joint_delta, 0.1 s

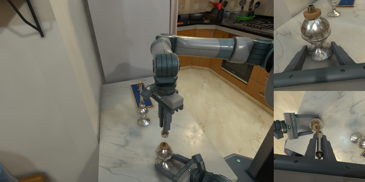R joints 98 33 -88 99 97 -96 -122, 610 -149 218, 0 0 -100, 16 -99 0, 17. L joints 35 16 -49 98 -120 49 -24, 620 -128 17, 29 -84 -46, -95 -32 0, 78. Torso joints 654. Base. Camera 823 232 667, -24 -81 -54, -94 34 -9

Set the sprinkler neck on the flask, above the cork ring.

R488478498481484512486483 L500501500501500499499490 B500500500
